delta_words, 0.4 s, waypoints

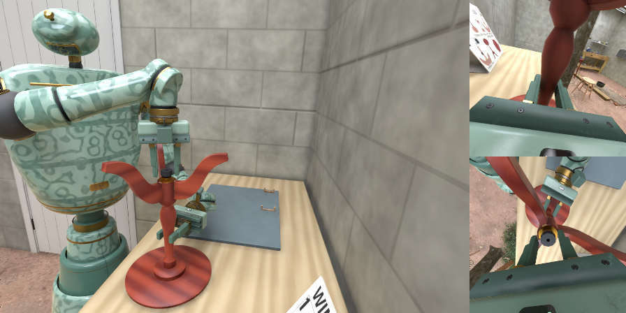R -159 202 556, 1 100 0, 96 -1 29, 39. L -161 380 550, -36 0 -93, -93 -1 36, 27. Base. Camera 505, 1 27 96, 100 -4 0

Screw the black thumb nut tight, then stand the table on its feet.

R down 1 ccw 52 L right 0 tipaway 0 close 27 B500500500
